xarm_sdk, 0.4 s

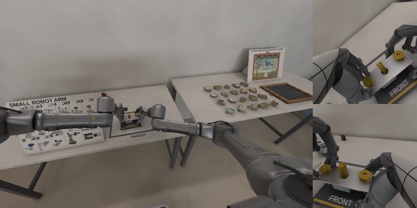R 687 12 31, 3 58 -81, 100 0 4, 63, tips 12 13 134, 25 92 136, 7 92 135, -11 43 70. L 681 112 75, -1 -1 -100, -100 8 1, 27, tips 15 -28 134, 26 -72 135, 6 -71 135, -11 -45 62. Base. Camera 136 -16 636, 74 -15 -66, -20 -98 0
right.set_servo_cartesian([687.1, 12.1, 30.8, 177.3, -35.3, 91.6])
right.set_gripper_position(517)
right.move_thumb(12.5, 13.0, 133.7)
right.move_index(25.3, 92.4, 135.5)
right.move_middle(7.4, 92.1, 135.1)
right.move_ring(-10.7, 43.3, 70.2)
left.set_servo_cartesian([681.1, 112.4, 74.7, 179.7, -0.6, -94.6])
left.set_gripper_position(221)
left.move_thumb(14.9, -28.3, 134.1)
left.move_index(25.6, -72.0, 135.4)
left.move_middle(6.1, -70.9, 135.4)
left.move_ring(-10.7, -44.9, 61.8)
base.move(0.0, 0.0, 0.0)

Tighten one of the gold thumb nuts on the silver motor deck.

right.set_servo_cartesian([686.8, 11.4, 22.6, 176.8, -35.1, 91.8])
right.set_gripper_position(550)
right.move_thumb(11.6, 10.2, 134.5)
right.move_index(25.2, 92.1, 135.5)
right.move_middle(6.3, 91.9, 134.6)
right.move_ring(-10.7, 43.2, 69.8)
left.set_servo_cartesian([681.9, 110.5, 74.2, 179.8, 0.1, -43.5])
left.set_gripper_position(149)
left.move_thumb(16.0, -32.0, 133.9)
left.move_index(25.6, -67.1, 135.4)
left.move_middle(7.1, -66.4, 135.4)
left.move_ring(-10.7, -43.9, 71.9)
base.move(0.0, -0.1, 0.0)
